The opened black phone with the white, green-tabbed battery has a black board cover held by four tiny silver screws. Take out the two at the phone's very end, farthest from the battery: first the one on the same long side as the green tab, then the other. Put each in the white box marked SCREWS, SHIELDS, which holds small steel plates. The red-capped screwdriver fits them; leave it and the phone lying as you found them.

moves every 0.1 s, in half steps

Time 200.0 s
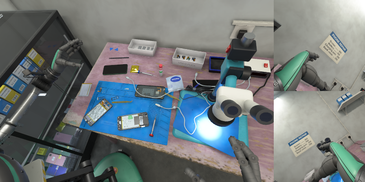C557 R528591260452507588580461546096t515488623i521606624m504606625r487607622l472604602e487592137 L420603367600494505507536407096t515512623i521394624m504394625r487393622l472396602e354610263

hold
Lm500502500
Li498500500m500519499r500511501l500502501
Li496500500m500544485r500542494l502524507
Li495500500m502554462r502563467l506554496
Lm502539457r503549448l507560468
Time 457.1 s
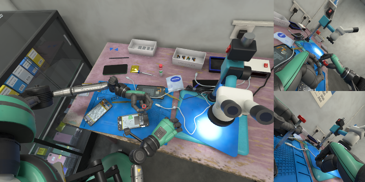C557 R516660303549579537555439556000t513540623i522548625m504550625r488551622l472553609e479638185 L488652315534514407406499465000t519463606i519447608m506454562r490457556l478458551e374622326

L499504498499470498500
Ri500502500 L497504500500470500500e462514460
Rt501503500 L498504501500468500500
L498504501500468500500
L497504500497470500500
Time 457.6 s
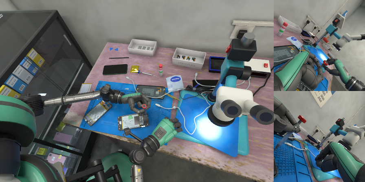C557 R516660303549579537555439556000t513540624i521548625m504550625r488551622l472553609e479638185 L489652315559515421420499440000t520463606i519447608m506454562r490457556l478458551e364624317

L499504498497470500500t501484491
Rm500499500 L499504498500470500500
L498504501500470500500
L498504501499468498500
L497504500499468498500
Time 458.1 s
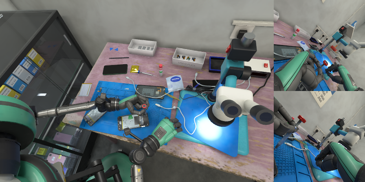C557 R516660303549579537555439556000t513540624i521548625m504550625r488551622l472553609e479638185 L489653316579514440439499421000t519463606i519447608m506454562r490457556l478458551e359628304

L497504500500470500500
L500504500500470500500
L500504500498468501500
L498504501498468501500
Rt501503499 L497504500500470500500
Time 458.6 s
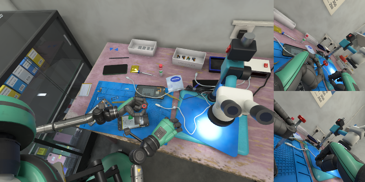C557 R516660303549579537555439556000t513540624i521548625m504550625r488551622l472553609e479638185 L490653317592514464464499407000t519463606i519447608m506454562r490457556l478458551e358633287

L498504501499474498500
L498504501499480498500
Ri500503500 L498504501500488500500
hold
hold
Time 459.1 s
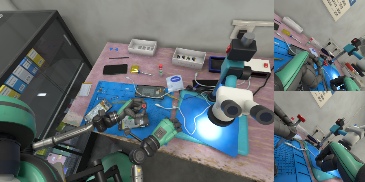C557 R516660303549579537555439556000t513540624i521548625m504550625r488551622l472553609e479638185 L490653317597513478478499403000t519463606i519447608m506454562r490457556l478458551e362635273

L500500500
Ri501502500 L500498500
L500494500
L500490500500502500500
L500488500500508500500
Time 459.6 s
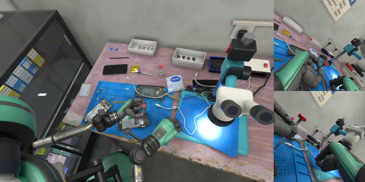C557 R516660303549579537555439556000t513540624i522548625m504550625r488551622l472553609e479638185 L490652317596514477477499403000t518463606i519446608m506454562r490457556l478458551e360635275

L498488501500518500500
L498490501500528500500
L501492502500534500500
L501496502500536500500
L500498500500536500500
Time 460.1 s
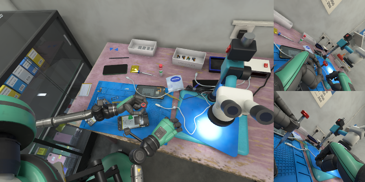C557 R516660303549579537555439556000t513540624i522548625m504550625r488551622l472553609e479638185 L489650317588513454453499412000t518463606i519446608m506454562r490457556l478458551e356629298

Ri500502500 L500500500500538500500e505472577
L501500502501538502500
Ri500502500 L500500503501536502500
Ri500502500 L500500500500536500500
Ri500502500 L500500500500536500500
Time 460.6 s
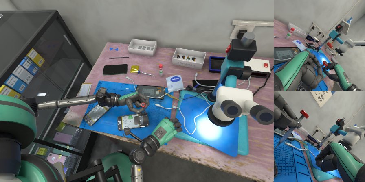C557 R516660303549579537555439556000t513540624i521548625m504550625r488551622l472553609e479638185 L489649316567513426426499433000t518463606i519446608m506454562r490457556l478458551e360623315

L501498502501538502500
L501498502501538502500
L501500502501536502500
L500500500500536500500
L500500500500536500500
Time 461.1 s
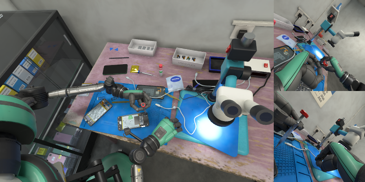C557 R516660303549579537555439556000t513540624i521548625m504550625r488551622l472553609e479638185 L488649315537513408407499462000t518463606i519446608m506454562r490457556l478458551e371621326

L500500500501536502500
L501500502501536502500
L501498502501536502500
L500498500500538500500e564496518
L502500499500538500500
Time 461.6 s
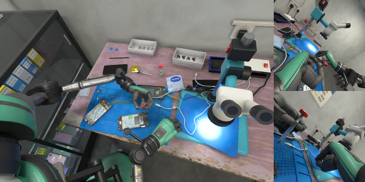C557 R516660303549579537555439556000t513540624i521548625m504550625r488551622l472553609e479638185 L487649315504513401400499496000t518463606i519446608m506454562r490457556l478458551e387621332

L502498499501536502500
L500500497501536502500
L502498499500536500500
L502498499500538500500
L500500500501536502500
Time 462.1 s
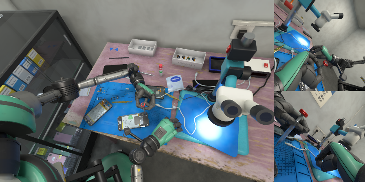C557 R516660303549579537555439556000t513540624i521548625m504550625r488551622l472553609e479638185 L486649315470513406405499531000t518463606i519446608m506454562r490457556l478458551e407620332

L500502500501528502500
L500502497500520500500
Ri501502500 L499504498
L500508500502504499500
L500508500
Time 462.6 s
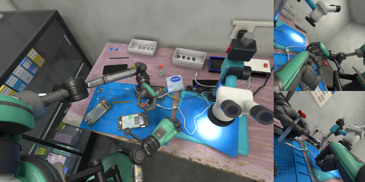C557 R516660303549579537555439556000t513540624i522548625m504550625r488551622l472553609e479638185 L485650315455513412411499545000t518463606i519446608m506454562r490457556l478458551e418618331

hold
hold
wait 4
L502500499
L503502498
Ri500502500 L503502498t501485492i503515489
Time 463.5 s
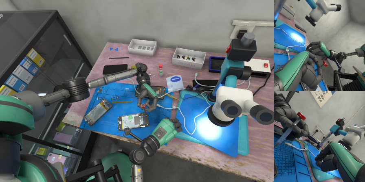C557 R516660303549579537555439556000t513540624i522548625m504550625r488551622l472553609e479638185 L485651315455513412411499545000t518463606i519446608m506454562r490457556l478458551e418618330

L503500498
L503500498
hold
hold
hold
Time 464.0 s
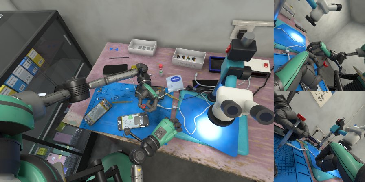C557 R516660303549579537555439556000t513540624i522548625m504550625r488551622l472553609e479638185 L486651314455513412411499545000t517463606i519447608m506454562r490457556l478458551e419618330

hold
hold
L500500500
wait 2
L498498501
L497498502
hold
L496498501
L495498503
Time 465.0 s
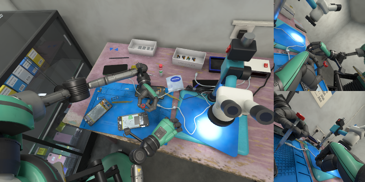C557 R516660303549579537555439556000t513540624i522548625m504550625r488551622l472553609e479638185 L485651315455513412411499545000t517463606i519447608m506454562r490457556l478458551e419618330

hold
L498500501
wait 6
L499500498t503485492
L499502498
hold
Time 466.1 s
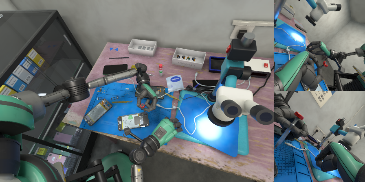C557 R516660303549579537555439556000t513540624i522548625m504550625r488551622l472553609e479638185 L485651315455513412411499545000t517463606i519447608m506454562r490457556l478458551e418618331

L500502500
L502502499
L502504499
L503504498
Ri500502500 L505506497502500499500
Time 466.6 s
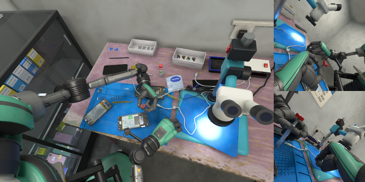C557 R516660303549579537555439556000t513540624i522548625m504550625r488551622l472553609e479638185 L485652315455514412411499545000t518463606i519447608m506454562r490457556l478458551e419618330

hold
L500504497
L499504498501500502500
hold
L500504500500498500500
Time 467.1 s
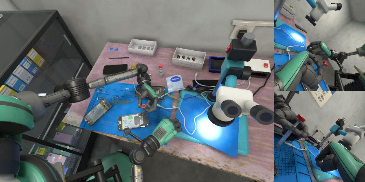C557 R516660303549579537555439556000t513540624i521548625m504550625r488551622l472553609e479638185 L486652315455515412411499545000t519463606i519447607m506454562r490457556l478458551e419618330

L500506500500492500500
L499506498500484500500
L497504500498478501500
L497504500498472501500
L498506501500470500500e434508507
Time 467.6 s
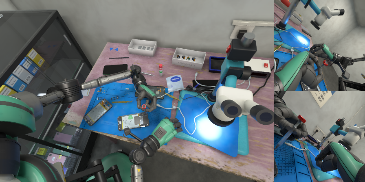C557 R516660303549579537555439556000t513540624i521548625m504550625r488551622l472553609e479638185 L486652314469514406405499531000t519463606i519447607m506454562r490457556l478458551e409621331

L498504501500470500500
Ri500502500 L498504501498470501500
L498504501498468501500
L497504500498468501500
L497504500498470501500
